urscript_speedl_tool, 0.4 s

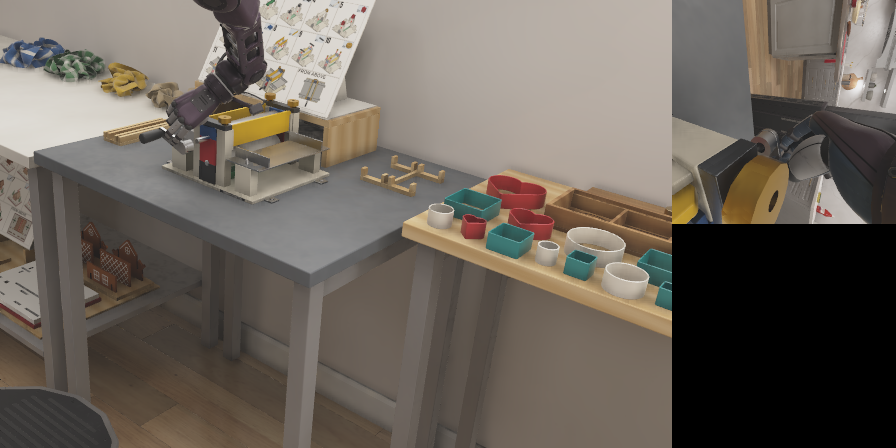R -281 481 1455, -60 72 35, -39 13 -91, 0, tips 17 34 104, 21 48 106, 5 45 106, -9 36 47, -18 35 43. Base. Camera 1415, 3 40 91, 100 -8 0

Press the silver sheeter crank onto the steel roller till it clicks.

speedl(in_tool([-0.001, -0.002, 0.001, -0.20, 0.07, -0.01]), a=5)
rq_move(255)
set_thumb([0.000, 0.000, 0.000])
set_index([0.000, 0.000, 0.000])
set_middle([0.000, 0.000, 0.000])
set_ring([0.000, 0.000, 0.000])
set_little([0.000, 0.000, 0.000])
set_base([0.000, 0.000, 0.000])
